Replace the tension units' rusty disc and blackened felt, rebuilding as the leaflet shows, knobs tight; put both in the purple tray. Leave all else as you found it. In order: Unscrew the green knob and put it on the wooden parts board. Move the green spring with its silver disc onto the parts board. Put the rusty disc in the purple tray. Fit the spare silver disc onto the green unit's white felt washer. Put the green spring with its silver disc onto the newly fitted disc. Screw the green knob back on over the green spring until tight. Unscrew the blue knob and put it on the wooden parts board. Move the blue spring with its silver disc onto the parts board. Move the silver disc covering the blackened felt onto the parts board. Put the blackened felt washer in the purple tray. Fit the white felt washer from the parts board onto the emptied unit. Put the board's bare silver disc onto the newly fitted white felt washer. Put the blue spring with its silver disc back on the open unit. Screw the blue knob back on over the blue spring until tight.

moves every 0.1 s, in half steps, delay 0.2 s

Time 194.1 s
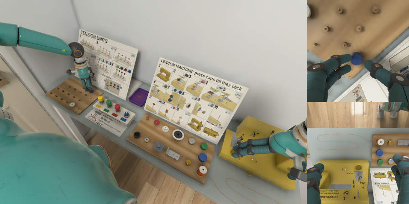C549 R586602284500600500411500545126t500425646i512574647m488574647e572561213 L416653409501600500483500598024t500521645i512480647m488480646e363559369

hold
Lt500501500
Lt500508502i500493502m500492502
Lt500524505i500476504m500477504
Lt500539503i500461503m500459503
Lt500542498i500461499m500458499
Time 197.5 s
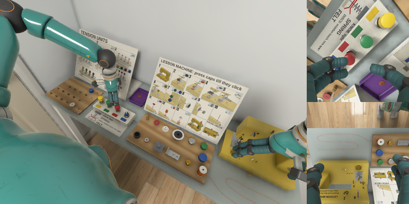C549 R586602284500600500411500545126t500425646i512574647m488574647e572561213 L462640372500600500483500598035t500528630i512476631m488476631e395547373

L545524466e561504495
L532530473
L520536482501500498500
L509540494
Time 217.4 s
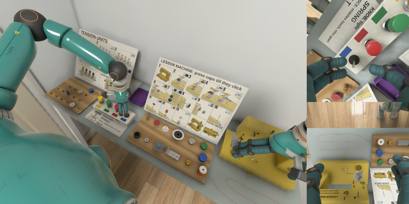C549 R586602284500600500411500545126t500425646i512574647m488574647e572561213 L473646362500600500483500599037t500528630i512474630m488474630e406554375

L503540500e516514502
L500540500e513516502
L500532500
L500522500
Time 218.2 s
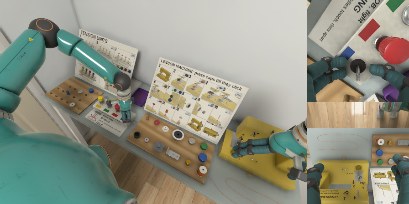C549 R586602284500600500411500545126t500425646i512574647m488574647e572561213 L475658361500600500483500599037t500528630i512474630m488474630e412560376

Lt500493500i500505500m500505500
hold
Li500505500m500505500
Li500505500m500505500
Lt500499500i500505500m500505500
Lt500498500i500505500m500505500
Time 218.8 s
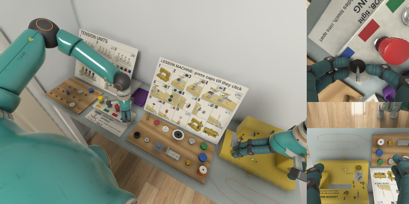C549 R586602284500600500411500545126t500425646i512574647m488574647e572561213 L475658361500600500483500599026t500521630i512478630m488478630e412560376

Lt500497500i500505500m500505500
Lt500496500i500505500m500505500
Lt500500499i500501499m500501499
Lt500499498
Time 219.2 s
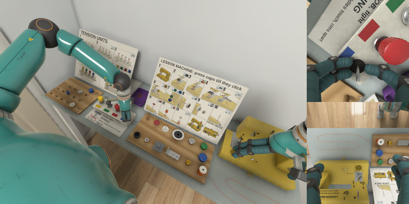C549 R586602284500600500411500545126t500425646i512574647m488574647e572561213 L475658361500600500483500599020t500520630i512483631m488483631e412560376

L500502500
Lt500497499i500503499m500502499
hold
hold
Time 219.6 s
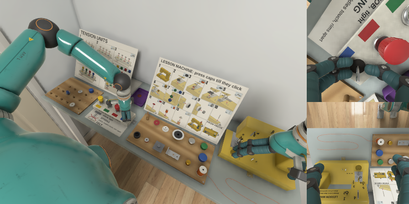C549 R586602284500600500411500545126t500425646i512574647m488574647e572561213 L475658361500600500483500599020t500520629i512484630m488483630e412560376

L500492500
L500484500
L500480500
L501478498
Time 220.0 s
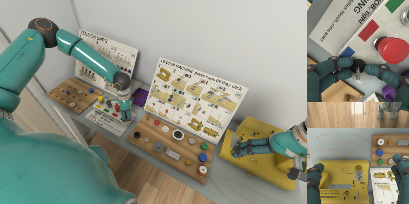C549 R586602284500600500411500545126t500425646i512574647m488574647e572561213 L475657361500600500483500599019t500520630i512484631m488484630e412560376

L501478498
L500478500
L500480500
L500478500
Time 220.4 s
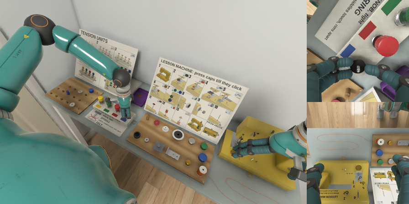C549 R586602284500600500411500545126t500425646i512574647m488574647e572561213 L475652361500600500483500599019t500520630i512484631m488484630e411558375

L500476500
L500472503
L507476515496500499500
L517484532491500499500
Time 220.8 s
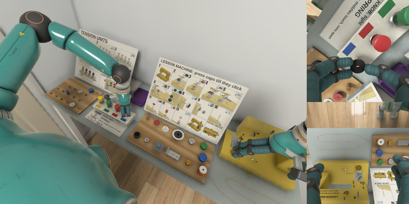C549 R586602284500600500411500545126t500425646i512574647m488574647e572561213 L475647361500600500483500599019t500520630i512484631m488484630e409555375

L524496552490500497500
L534504569490500497500
L539516580491500499500
L543524583491500499500
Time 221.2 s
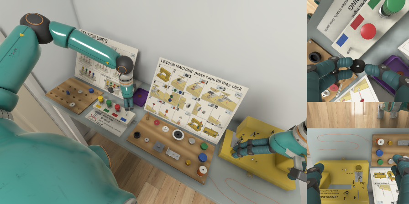C549 R586602284500600500411500545126t500425646i512574647m488574647e572561213 L479644369502600494483506598019t500520630i512484631m488484630e408557376

L540528581491500499500
L534532572491500499500
L526536556492500497500
L518536540492500497500
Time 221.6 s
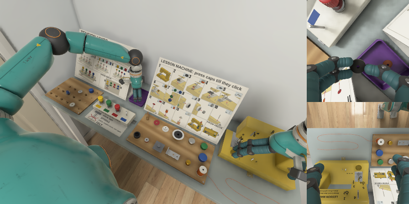C549 R586602284500600500411500545126t500425646i512574647m488574647e572561213 L488649387502599486483514598019t500520630i512484631m488484630e416568377

L509530521494500498500
L503524507
L502512501
hold
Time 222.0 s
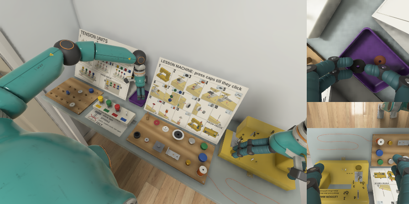C549 R586602284500600500411500545126t500425646i512574647m488574647e572561213 L492657394503598480484521596019t500520630i512484631m488484630e424578376

hold
hold
L497502498498500499500
L495506494
L496510495
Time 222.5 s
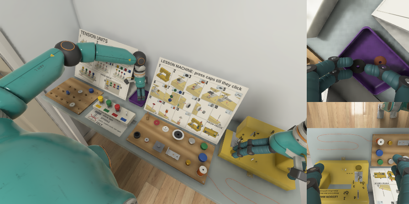C549 R586602284500600500411500545126t500425646i512574647m488574647e572561213 L492658394503598480483520597019t500520630i512484631m488484630e424579376

L498512499
L500512500
L500514500
L500514500
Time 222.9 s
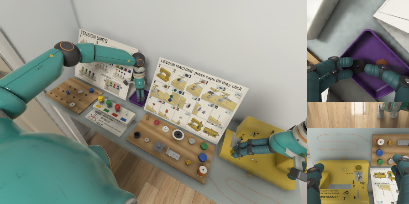C549 R586602284500600500411500545126t500425646i512574647m488574647e572561213 L491659393504598479484521596019t500520630i512484631m488484630e423580376

L500510500
L500506500
hold
hold
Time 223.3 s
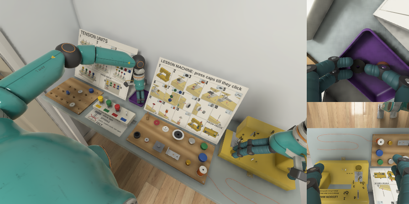C549 R586602284500600500411500545126t500425646i512574647m488574647e572561213 L491662393504598479484521596019t500520630i512484631m488484630e423581376

hold
Lt500499500i500502499m500501500
Lt500501500i500501500m500501500
Lt500502500i500498500m500498500
Lt500503500i500496500m500496500
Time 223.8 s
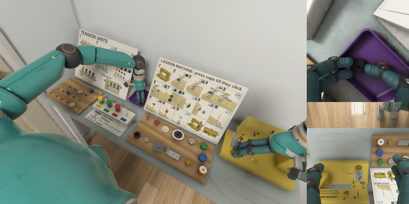C549 R586602284500600500411500545126t500425646i512574647m488574647e572561213 L491662393504598479484521596019t500520630i512484631m488484630e423581376

Li500495500m500495500
Lt500501500
hold
hold
